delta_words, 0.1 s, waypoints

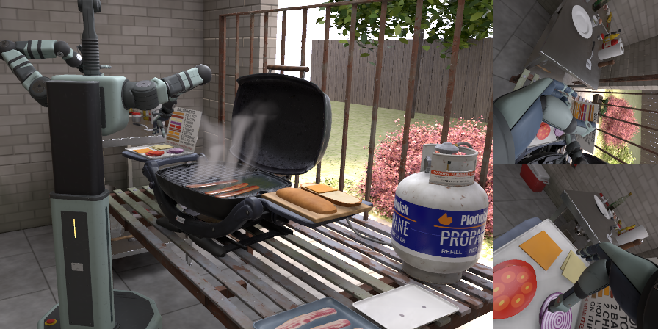R -437 418 2328, -1 100 1, -60 -2 80, 81, tips 13 -16 100, 17 92 103, 4 95 102, -10 96 99. L -676 115 2304, 81 -1 58, 36 -77 -53, 39, tips 12 -4 104, 13 -74 105, 6 -37 62, -8 -34 55. Base. Camera 772, 1 24 97, 100 -2 0

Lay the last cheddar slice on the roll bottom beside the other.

R right 2 cw 1t500500500i500503498m500500500r500500500 L right 2 tipaway 0t500501499i500500500m500500499r500500500 B503532544
